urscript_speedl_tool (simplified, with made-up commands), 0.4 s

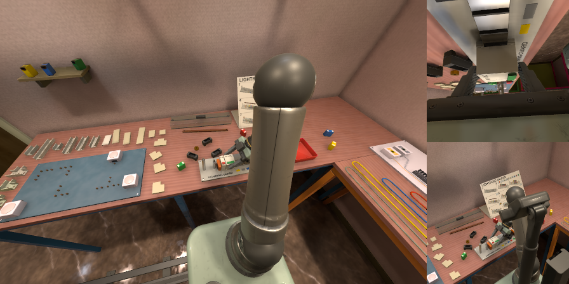R 76 576 389, -69 71 -15, 21 0 -98, 66. Base. Head -12 49. Camera 631, 0 75 66, 100 0 0

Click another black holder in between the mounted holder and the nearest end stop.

speedl(in_tool([-0.045, -0.014, -0.086, 0.01, 0.17, -0.07]), a=5)
rq_move(101)
set_base([0.000, 0.000, 0.000])
set_head([0.00, 0.00])
